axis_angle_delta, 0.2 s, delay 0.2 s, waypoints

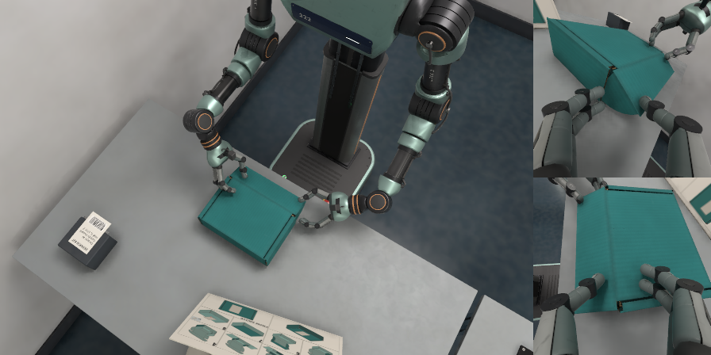R 472 -89 92, 18 62 -76, 98 -8 17, 48, tips 0 -33 145, 12 33 146, -12 31 145. L 425 132 49, 49 -79 -36, -75 -60 29, 48, tips 0 33 145, 12 -32 147, -12 -32 146. Base. Camera 838 317 1390, -30 -24 -92, -55 83 -3

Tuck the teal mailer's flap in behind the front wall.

right position: -0.1 -0.1 -2.3; rotation: 0.01 -1.00 0.00 9.4; gripper: 5.0; thumb: 0.0 0.1 0.0; index: 0.0 0.1 0.0; middle: 0.0 0.2 0.3
left position: -0.8 0.3 1.5; rotation: 0.99 -0.07 0.09 0.3; gripper: 4.5; thumb: 0.0 -0.2 0.0; index: 0.0 0.0 0.0; middle: 0.0 -0.1 0.0
base: 0.0 0.0 0.0
